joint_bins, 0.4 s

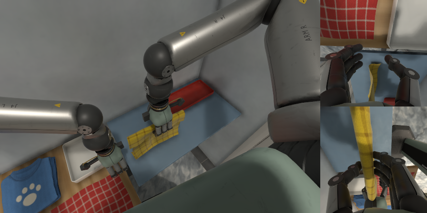R joints 112 34 -113 132 -70 7 -2, 385 -136 202, 0 0 -100, -99 -14 0, 20, tips 0 -34 145, 23 4 146, 0 4 146, -23 4 146. L joints 96 17 -118 123 -65 -9 21, 365 64 89, 0 0 -100, 99 16 0, 50, tips 0 35 145, 23 -33 147, 0 -33 146, -23 -33 147. Torso joints 786. Base. Head -23 52. Camera 124 -30 705, 56 -24 -79, -39 -92 0

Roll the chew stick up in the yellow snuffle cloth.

147 136 144 155 123 149 150 11 128 128 128 128 128 128 128 128 128 128 128 128 128 128 128 128 128 128 128 101 128 128 128 128 128 128 128 128 128 128 128 128 128 128 128 128 128 128
